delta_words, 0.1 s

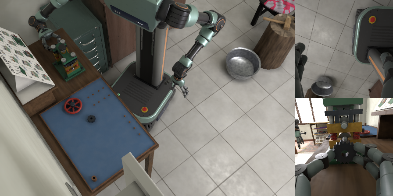R -516 1584 1165, 62 -2 -79, -79 0 -62, 30, tips 0 -24 145, 12 24 146, -12 23 146. L 217 1771 983, 0 100 0, -85 0 53, 126, tips 0 75 145, 12 -74 147, -12 -74 147. Base. Camera 2446, 2 89 46, 100 -2 0

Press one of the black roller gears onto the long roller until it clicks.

R down 1 near 2 tipaway 0 close 15t500521492i500481494m500484494 L right 0 tipaway 0 B500500500
